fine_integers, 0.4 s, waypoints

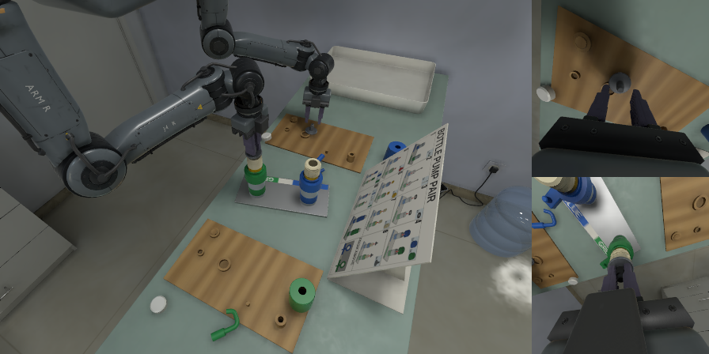R 202 57 210, 0 0 -100, -13 -99 0, 14. L 253 424 71, -2 -6 -100, 97 26 -3, 38. Base. Camera 507 -407 724, -33 56 -76, 89 46 -4
20210,5739,20980,31338,-2046,-12,1446,25314,42399,7065,18984,24751,-855,3812,0,0,0

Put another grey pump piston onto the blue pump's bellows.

20148,5738,20052,30662,-6784,-29,0,25078,42086,3467,19132,24953,-58,3812,7,17,-1
